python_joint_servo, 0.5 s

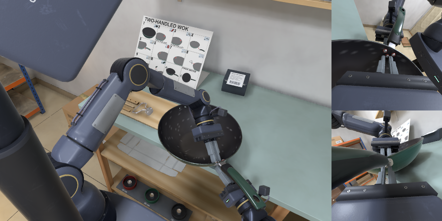R joints 72 71 41 120 63 40 18, 424 -129 55, 54 84 7, 81 -50 -29, 7. L joints -13 68 4 68 30 78 79, 446 -101 68, -58 -62 -53, -82 45 36, 9. Torso joints 527. Base. Camera -70 -199 746, 64 38 -67, 51 -86 0
right.servo_j([1.252, 1.247, 0.708, 2.097, 1.099, 0.697, 0.313])
right.gripper.move(0.007)
left.servo_j([-0.224, 1.179, 0.074, 1.187, 0.515, 1.354, 1.385])
left.gripper.move(0.009)
torso.move(0.527)
base.move(0.000, 0.000, 0.000)

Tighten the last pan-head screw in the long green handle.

right.servo_j([1.251, 1.247, 0.707, 2.097, 1.098, 0.698, 0.314])
right.gripper.move(0.004)
left.servo_j([-0.227, 1.180, 0.075, 1.192, 0.517, 1.347, 1.384])
left.gripper.move(0.010)
